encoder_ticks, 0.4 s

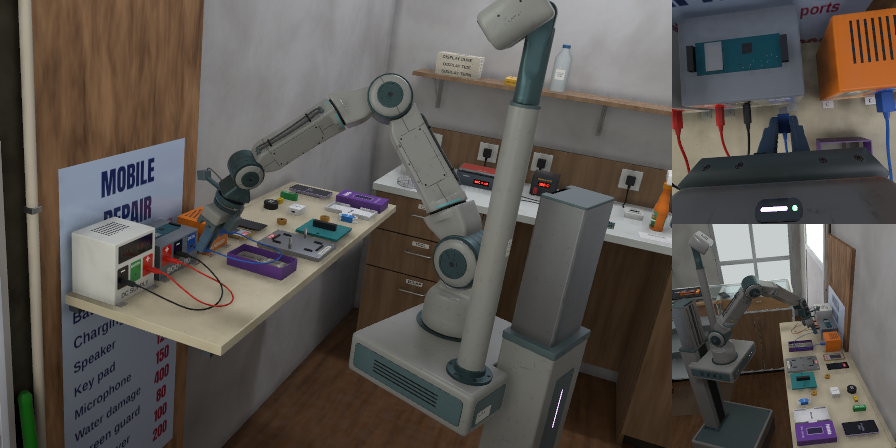R joints -3 34 39 102 -49 33 50, 575 305 959, 39 16 -91, 36 -93 -2, 16. Torso joints 499. Camera -595 1189 1548, 62 -71 -33, -72 -68 12
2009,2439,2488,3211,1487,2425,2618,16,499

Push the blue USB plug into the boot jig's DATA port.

2014,2461,2502,3183,1472,2444,2621,0,500
